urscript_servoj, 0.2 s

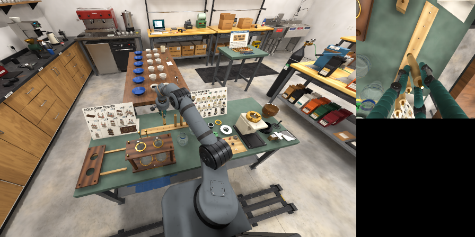R joints 19 -37 63 55 -20 58 29, 742 108 230, 22 1 -98, 39 91 10, 28. Torso joints 879. Base. Camera 17 151 953, 66 -16 -73, -23 -97 0
servoj([0.3314, -0.6507, 1.0933, 0.9677, -0.3442, 1.0117, 0.5056])
rq_move(200)
set_torso([0.879])
set_base([0.000, 0.000, 0.0000])

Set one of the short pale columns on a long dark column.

servoj([0.3406, -0.7554, 0.9944, 1.0607, -0.3713, 1.0376, 0.6036])
rq_move(224)
set_base([0.000, 0.000, -0.0001])
